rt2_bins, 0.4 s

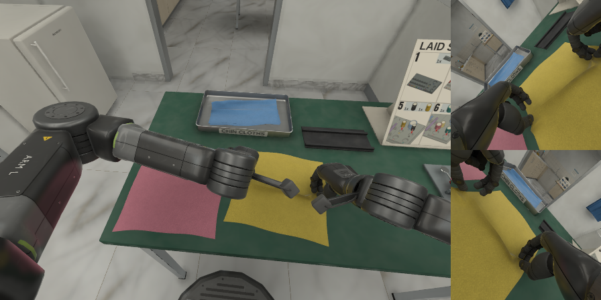R 370 -215 15, 5 -5 -100, 97 22 4, 0, tips 17 41 123, 25 55 125, 8 55 125, -10 43 56, -22 42 51. L 384 -14 36, 5 4 -100, -97 23 -4, 18, tips 15 -32 123, 25 -67 126, 5 -62 125, -10 -40 62, -22 -40 56. Base. Head 6 49. Camera 92 6 517, 62 7 -78, 10 -100 -1

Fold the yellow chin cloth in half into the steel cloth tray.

0 128 128 128 128 128 128 255 128 128 128 128 128 128 128 128 128 128 128 128 128 128 128 129 127 129 124 125 128 176 128 129 128 128 128 128 129 127 128 128 128 128 128 128 128 128 128 128 128 128
